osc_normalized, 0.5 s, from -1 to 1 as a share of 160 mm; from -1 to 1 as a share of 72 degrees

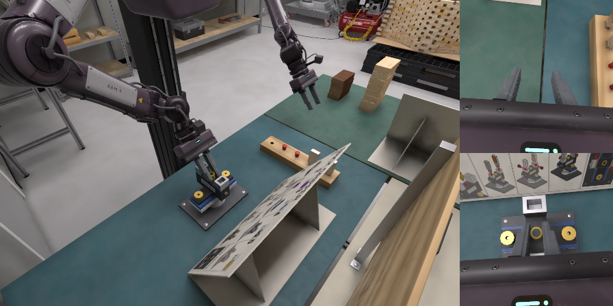R 318 -259 923, 61 -13 -78, -21 -98 0, 17. L 454 238 936, 63 -13 -77, -20 -98 0, 46. Base. Camera 620 -633 1455, -39 61 -68, 85 53 -2

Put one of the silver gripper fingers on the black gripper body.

[-0.002, 0.001, 0.052, 0.000, 0.000, 0.000, 0.37, -0.002, 0.001, 0.001, 0.000, 0.000, 0.000, 0.17, 0.000, 0.000, 0.000]
